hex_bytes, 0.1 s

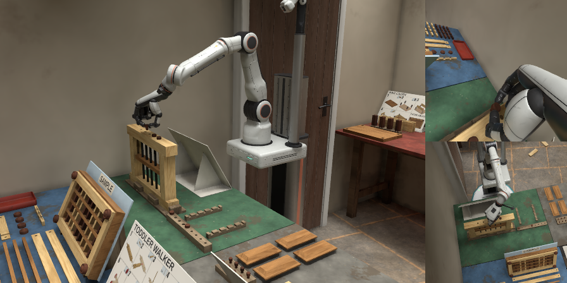R -308 466 1778, -7 100 1, -92 -7 40, 7, tips 24 45 154, 25 84 157, 9 62 97, -14 58 86, -31 57 78. Base. Camera 1595, 0 29 96, 100 0 0

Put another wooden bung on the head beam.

73A84B8327FA7F383AF898008008008008008008018057F0800800800800800800800800800
